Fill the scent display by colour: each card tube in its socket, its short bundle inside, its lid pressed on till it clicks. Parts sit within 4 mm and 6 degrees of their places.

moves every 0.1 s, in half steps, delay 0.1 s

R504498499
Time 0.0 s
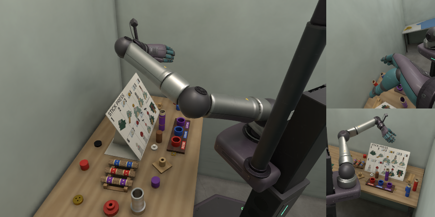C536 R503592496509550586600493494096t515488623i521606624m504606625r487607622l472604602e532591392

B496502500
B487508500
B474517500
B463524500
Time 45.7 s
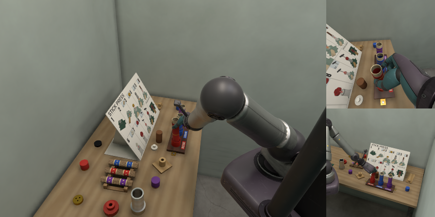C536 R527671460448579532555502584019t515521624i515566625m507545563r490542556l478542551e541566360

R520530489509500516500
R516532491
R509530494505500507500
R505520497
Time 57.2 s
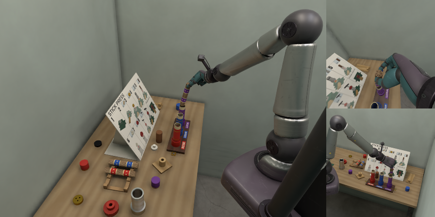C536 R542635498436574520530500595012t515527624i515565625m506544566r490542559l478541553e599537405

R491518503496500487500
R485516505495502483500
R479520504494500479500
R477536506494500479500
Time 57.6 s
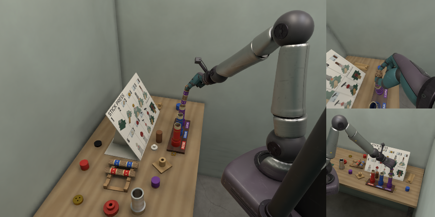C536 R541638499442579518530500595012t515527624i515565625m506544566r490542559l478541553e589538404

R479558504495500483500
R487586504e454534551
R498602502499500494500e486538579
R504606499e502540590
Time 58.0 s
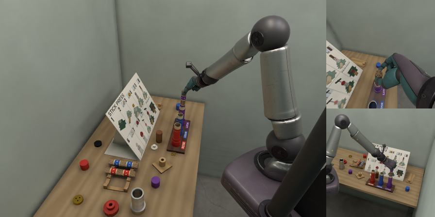C536 R537647499449585516530500595012t515527624i515565625m506544566r490542559l478541553e579542406

R504594499500500500500e502540582
R503570496e499534561
R502546498e499524540
R502524498
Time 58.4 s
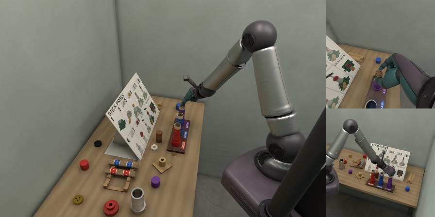C536 R538664499450585516530500595012t515527624i515565625m506544566r490542559l478541553e579549421

hold
hold
hold
R502496498i501496499
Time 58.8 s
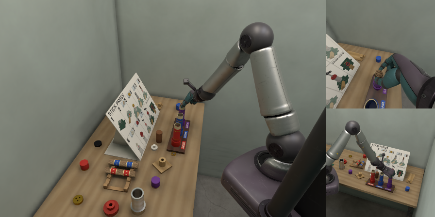C536 R538667499450585516530500595012t515527624i515565625m506544566r490542559l478541553e579550422

R502492498t500502500i500498500
R502480498t500499500i500501500
R497470495t500497500i500502500
R474464477500498502500t500495500i500504500
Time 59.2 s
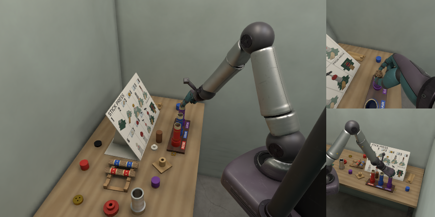C536 R538665499450585516530500595014t515526625i515567626m506544566r490542559l478541553e579549421

R445468456502496502500t500490500i500510500m500500502r500500502l500500502
R418490435501496504500t501492500i500508500m500501503
R404512422501496504500m500500506
R400528413501496504500t500499500m500499505r500500502l500500502
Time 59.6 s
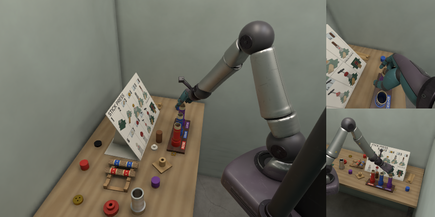C536 R528661492448584515528500596028t515517625i515575625m506545569r490541561l478541555e575547414

R403534408501494504500m500499504
R408538402501494504500r500500502
R412538399501494504500m500500501r500500502l500500501
R419538394501496506500r500500502
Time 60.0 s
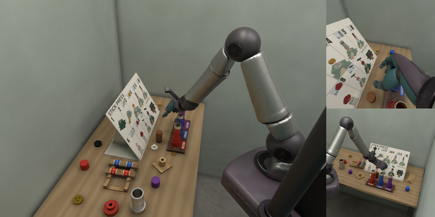C536 R511667477446583514525500597028t515517625i515576625m506544574r490541563l478541557e564550407

R424538389501496506500
R431538386501496504500r500499501l501499501
R436538381501494504500r500499501
R442538380501494504500
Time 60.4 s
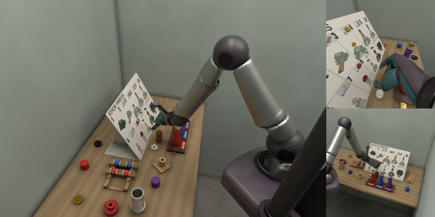C536 R498674459443581514523500597028t515517625i515576625m506544574r490541565l478540558e555554401

R449538375501494506500r500500501l500499501
R455538374501494506500
R462540369
R470540369499494504500l501500501
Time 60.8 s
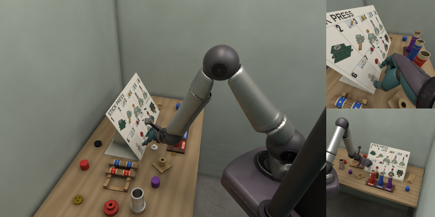C536 R489680438440579512520500598028t515517625i515576625m506544574r490540566l478539559e547559394

R477540368501494506500
R484538371
R487536378501496506500
R491528401499496504500
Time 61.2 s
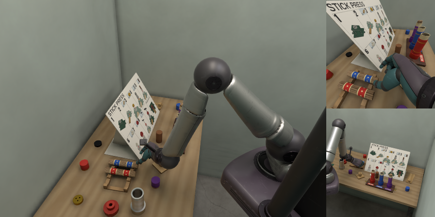C536 R484687416438578511517500599028t515517625i515576625m506544574r490541566l479539560e540564385

R496520430
R499510461
hold
hold
